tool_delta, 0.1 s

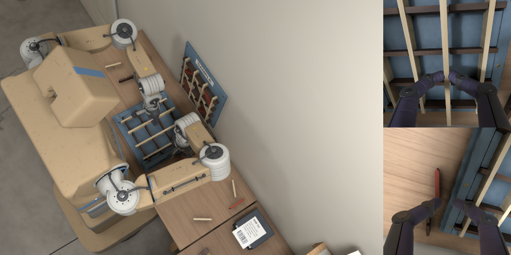R 112 1524 481, 0 100 0, -73 0 68, 15, tips 0 -16 146, 0 15 146. L -13 1522 621, 2 100 -3, -54 4 84, 2, tips 0 9 145, 0 -9 146. Base. Camera 2444, 10 93 36, 99 -10 0

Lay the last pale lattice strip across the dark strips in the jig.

R500501500500500500499t500501500 L501502500500500500498t500481490i500528484 B500500500
